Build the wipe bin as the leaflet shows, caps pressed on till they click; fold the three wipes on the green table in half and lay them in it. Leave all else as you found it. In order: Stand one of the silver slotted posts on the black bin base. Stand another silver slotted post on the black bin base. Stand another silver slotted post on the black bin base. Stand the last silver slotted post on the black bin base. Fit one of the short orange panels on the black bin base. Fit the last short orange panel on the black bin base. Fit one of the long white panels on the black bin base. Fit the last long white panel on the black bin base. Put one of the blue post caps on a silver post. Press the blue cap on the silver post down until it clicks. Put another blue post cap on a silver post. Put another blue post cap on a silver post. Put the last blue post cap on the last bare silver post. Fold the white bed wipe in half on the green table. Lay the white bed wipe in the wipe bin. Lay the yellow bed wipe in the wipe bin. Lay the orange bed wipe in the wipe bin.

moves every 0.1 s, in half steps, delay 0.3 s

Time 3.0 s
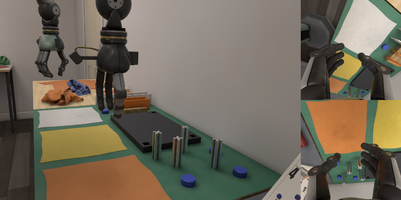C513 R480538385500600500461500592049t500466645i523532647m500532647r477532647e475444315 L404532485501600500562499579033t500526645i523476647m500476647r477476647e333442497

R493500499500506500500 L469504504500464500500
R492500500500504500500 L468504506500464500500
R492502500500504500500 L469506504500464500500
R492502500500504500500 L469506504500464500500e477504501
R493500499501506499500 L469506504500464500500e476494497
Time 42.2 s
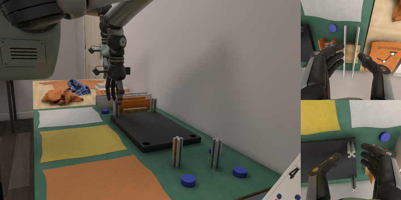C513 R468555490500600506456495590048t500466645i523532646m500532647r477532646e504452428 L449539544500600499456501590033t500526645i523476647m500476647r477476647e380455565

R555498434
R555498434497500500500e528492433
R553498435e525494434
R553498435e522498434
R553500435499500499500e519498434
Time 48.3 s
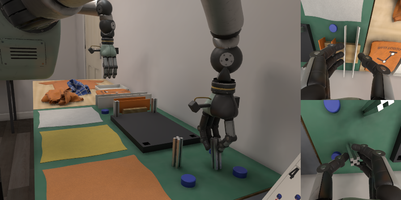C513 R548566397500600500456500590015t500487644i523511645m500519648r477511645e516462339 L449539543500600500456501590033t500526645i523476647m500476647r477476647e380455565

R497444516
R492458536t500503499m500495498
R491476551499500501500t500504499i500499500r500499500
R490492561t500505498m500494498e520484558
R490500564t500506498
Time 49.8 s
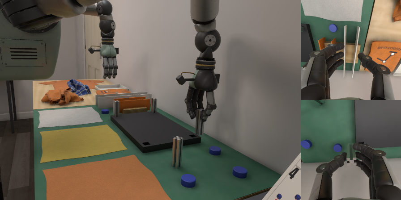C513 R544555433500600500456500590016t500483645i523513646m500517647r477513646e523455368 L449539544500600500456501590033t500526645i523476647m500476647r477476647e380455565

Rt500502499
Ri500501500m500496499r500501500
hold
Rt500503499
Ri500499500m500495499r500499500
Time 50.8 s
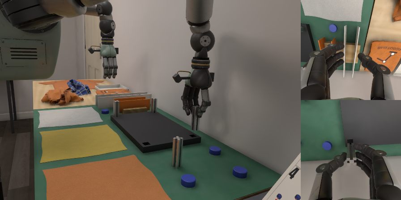C513 R542555442500600500456500590016t500483645i523514646m500517647r477514646e523455376 L449539544500600499456501590033t500526645i523476647m500476647r477476647e380455565

Ri500501500m500496499r500501500
R498502496501500501500t500502499
R497508494503500500500
R495512493504500498500
R494512495506500500500t500503499m500495498
R494512495i500499500r500499500
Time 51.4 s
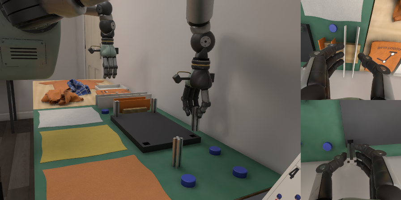C513 R542556442500600500457500590016t500483645i523514646m500517647r477514646e524455375 L449539544500600499456501590033t500526645i523476647m500476647r477476647e380455565

R497508494503500500500
R497504494
hold
hold
hold
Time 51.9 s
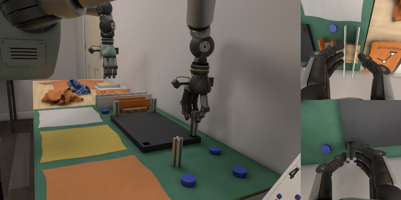C513 R541559441500600504457497590016t500483645i523514646m500517647r477514646e524458372 L449539544500600499456501590033t500526645i523476647m500476647r477476647e380455565

R500500500
hold
R497502500
hold
R499502499
R500504497
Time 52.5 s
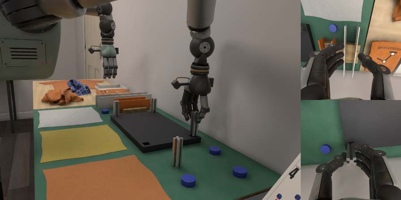C513 R541559441500600504457497590016t500483645i523514646m500517647r477514646e524458372 L449539544500600499456501590033t500526645i523476647m500476647r477476647e380455565

R500506497
R499506499
R499506499
R500508497
R500508497
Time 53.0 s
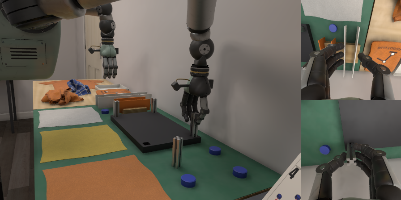C513 R541561441500600504457497590016t500483645i523514646m500517647r477514646e524459372 L449539544500600499456501590033t500526645i523476647m500476647r477476647e380455565

R499508499
R499508499
R500508497
R500506497
R497504497
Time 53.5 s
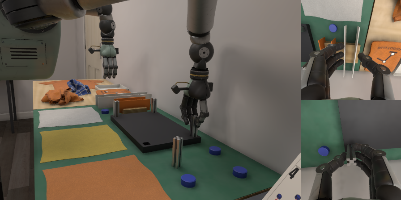C513 R541563441500600504457497590016t500483645i523514646m500517647r477514646e525460373 L449539544500600499456501590033t500526645i523476647m500476647r477476647e380455565

hold
R499500499
hold
hold
Rm500497499
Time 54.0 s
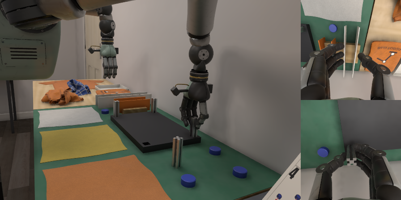C513 R541565441500600504457497590016t500483645i523514646m500517647r477514646e525461373 L449539544500600499456501590033t500526645i523476647m500476647r477476647e380455565

Rt500501500m500499500
Rt500499500m500501500
Ri500501500r500501500
Rt500499500i500502500m500501500r500502500
Rt500498500m500501500
Rt500496500i500504500m500503500r500504500
Rt500493500i500507500m500506500r500507500
Rt500491499i500510500m500509499r500510500
Rt500489499i500512500m500510499r500512500
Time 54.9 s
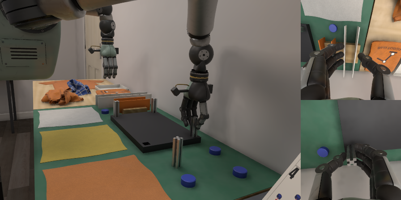C513 R541565441500600504457497590019t500481645i523515646m500518647r477515646e525461373 L449539544500600499456501590033t500526645i523476647m500476647r477476647e380455565

Rt500489500i500512501m500510500r500512501
Ri500508500m500506500r500508500
hold
Rt500498500
Ri500501500r500501500
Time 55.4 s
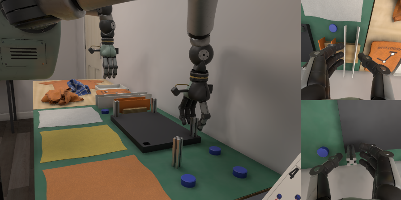C513 R541565441500600504457497590044t500469645i523530647m500531647r477530647e525461373 L449539544500600499456501590033t500526645i523476647m500476647r477476647e380455565

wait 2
R500488497
R498472496
R497448497
R495430493e490462491
R489432476501494499500e486458474
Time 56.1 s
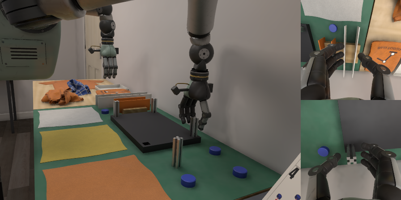C513 R541563441500600504457497590049t500466645i523532646m500532647r477532646e525461372 L449539544500600499456501590033t500526645i523476647m500476647r477476647e380455565

R479446454499488499500
R470472438497482500500
R468492428497480500500
R466502424499480499500
R465502425499478499500
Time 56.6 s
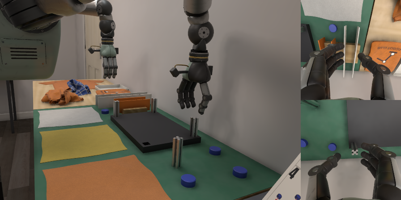C513 R538548434501600503451497587049t500466645i523532646m500532647r477532646e522452365 L449539544500600499456501590033t500526645i523476647m500476647r477476647e380455565

R464502424497478500500
R465502425497480500500e476504437
R465502425497478500500
R465504428497478500500
R469522436497482500500
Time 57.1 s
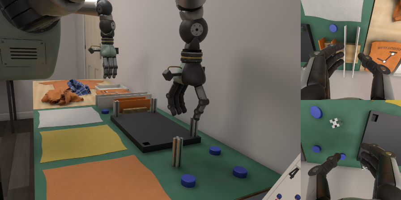C513 R529548414501600502435499576049t500466645i523532646m500532647r477532646e517453346 L449539544500600499456501590033t500526645i523476647m500476647r477476647e380455565

R476544449497486500500
R487564472
R495572490e513526506
R500556500500500500500
R500532500
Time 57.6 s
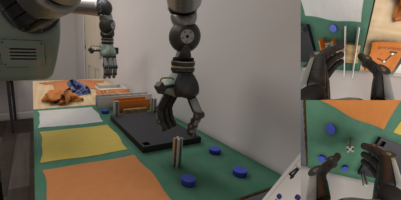C513 R521555398500600500423500564049t500466645i523532646m500532647r477532646e511458330 L449539543500600500456501590033t500526645i523476647m500476647r477476647e380455565

R497514500
hold
R499500499
R499500499
hold
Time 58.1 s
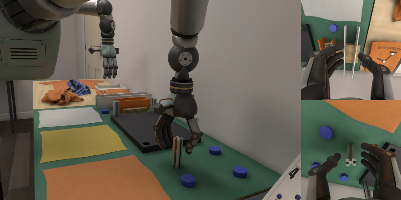C513 R521566398500600500423500564049t500466645i523532646m500532647r477532646e513463332 L449539543500600500456501590033t500526645i523476647m500476647r477476647e380455565

hold
R497498500
hold
R499498501
hold
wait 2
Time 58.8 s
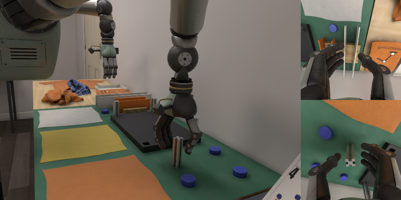C513 R521566398500600500423500564049t500466645i523532646m500532647r477532646e513463332 L449539543500600500456501590033t500526645i523476647m500476647r477476647e380455565

Rt500504500i500497500m500497500r500497500
Rt500507500i500493500m500493500r500493500
Rt500510500i500490500m500490500r500490500
Rt500512500i500489500m500489500r500489500
Rt500512500i500488500m500488500r500488500
Rt500504499i500498500m500498500r500498500
Rt500515495i500493498m500492498r500493498
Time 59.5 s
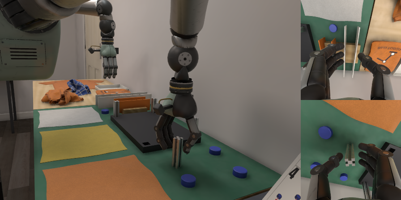C513 R521566398500600500423500564034t500473645i523525646m500525647r477525646e513463332 L449539544500600500456501590033t500526645i523476647m500476647r477476647e380455565

Rt500502500i500498500m500498500r500498500
Rt500503500i500498500m500498500r500498500
Rt500510496i500495498m500492497r500495498
Rt500521489i500489496m500487495r500489496
Rt500521489m500486495
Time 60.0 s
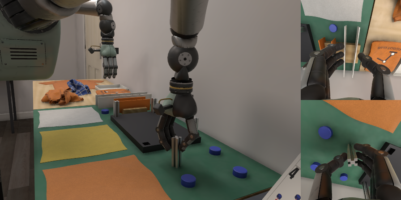C513 R521566398500600500423500564017t500484644i523516646m500518647r477516646e513463332 L449539544500600500456501590033t500526645i523476647m500476647r477476647e380455565

Rt500518492i500492498m500482494r500492498
Rt500512495m500479492
Rt500508497i500499500m500480493r500499500
Rt500505499i500502501m500483495r500502501
R499498499t500501500i500505502m500485496r500505502
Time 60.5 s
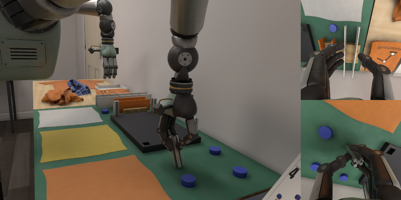C513 R521566398500600500423500564013t500492641i523505642m500522648r477505642e513463332 L449539544500600500456501590033t500526645i523476647m500476647r477476647e380455565

R499494499t500497502i500507503m500489497r500507503
R499486499t500496502i500508503m500492498r500508503
R499472499
R496456499
R492450506500504500500
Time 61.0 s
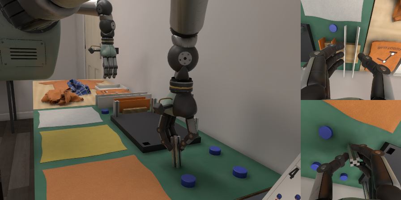C513 R521566398500600500423500564015t500486644i523510645m500519648r477510645e513463332 L449539544500600500456501590033t500526645i523476647m500476647r477476647e380455565

R482454516500510500500
R475470528500514500500e508472526
R468486538500520500500
R462498542499522501500
R461502543500522503500
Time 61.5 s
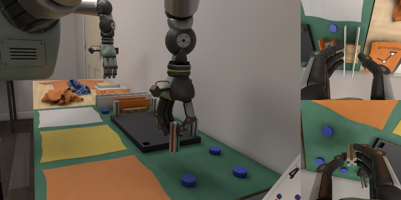C513 R519555401501600501426500567016t500484645i523514646m500517647r477514646e512459331 L449539543500600500456501590033t500526645i523476647m500476647r477476647e380455565

R462502542501522501500
R462502542500522500500
R461500543500522500500
R462500542501522501500
R468500536501520501500e511492548
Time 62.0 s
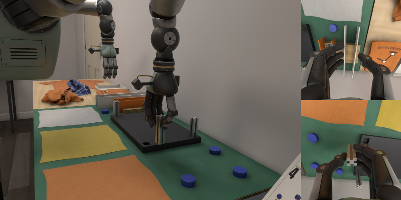C513 R509555412500600500442500581016t500484645i523514646m500517647r477514646e517455344 L449539544500600500456501590033t500526645i523476647m500476647r477476647e380455565

R479500524501512501500
R489500512500506500500
R494500503
hold
hold
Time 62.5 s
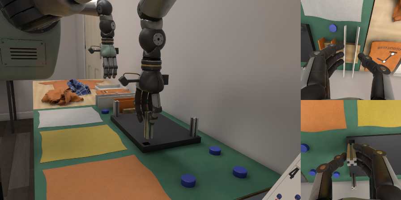C513 R502555422500600500455500589016t500484645i523514646m500517647r477514646e520453357 L449539544500600499456501590033t500526645i523476647m500476647r477476647e380455565

R500498497
hold
hold
R500498497
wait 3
R500502497
R498504496
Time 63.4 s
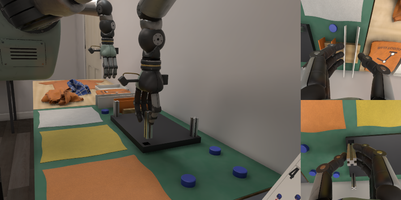C513 R502555422500600500456500590016t500484645i523514646m500517647r477514646e521453358 L449539544500600499456501590033t500526645i523476647m500476647r477476647e380455565

R497508497503500500500
R494512497
R496516496503500500500
R497514497503500500500
R497510497
R497506497
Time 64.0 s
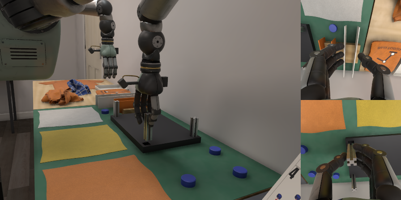C513 R501557421500600501456499590016t500484645i523514646m500517647r477514646e521454357 L449539544500600499456501590033t500526645i523476647m500476647r477476647e380455565

R497502497501500501500
hold
hold
hold
R500500497
